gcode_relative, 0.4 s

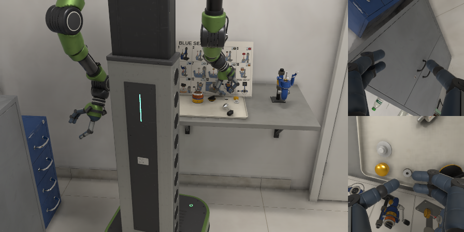R 443 -250 796, 4 -9 -100, -48 87 -10, 20, tips 0 -19 130, 12 18 131, -12 18 131. L -82 341 784, -23 66 -72, -54 -70 -47, 72, tips 0 45 145, 12 -44 146, -12 -44 146. Base. Camera -1352 -449 1567, 86 23 -45, 26 -97 0

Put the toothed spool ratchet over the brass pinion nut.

T1 G91 G1 X0.2 Y0.0 Z-0.3 A-0.1 B-0.2 C0.0 S13.1
T1 M100 (thumb) 0.0 0.5 -0.3
T1 M100 (index) 0.0 0.3 0.2
T1 M100 (middle) 0.0 -1.2 0.2
T2 G91 G1 X0.0 Y0.0 Z0.0 A0.0 B0.0 C0.0 S72.8
